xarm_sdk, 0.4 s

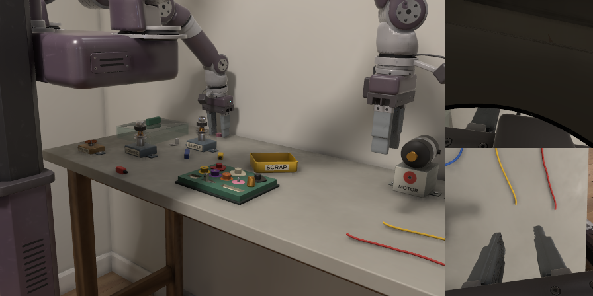R 296 -543 159, 0 0 -100, -100 2 0, 40. L 619 101 17, 11 0 -99, -1 -100 0, 42. Base. Camera -479 -793 356, 75 60 -27, 63 -78 2
right.set_servo_cartesian([296.5, -543.1, 158.6, 180.0, 0.0, -91.2])
right.set_gripper_position(362)
left.set_servo_cartesian([618.7, 100.8, 16.5, -179.7, -6.4, -0.8])
left.set_gripper_position(383)
base.move(0.0, 0.0, 0.0)

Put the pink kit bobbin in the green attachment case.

right.set_servo_cartesian([296.7, -543.1, 158.6, 180.0, -0.1, -91.2])
left.set_servo_cartesian([618.5, 101.3, 14.7, -179.7, -6.4, -0.8])
left.set_gripper_position(21)
base.move(-0.2, -0.1, 0.0)
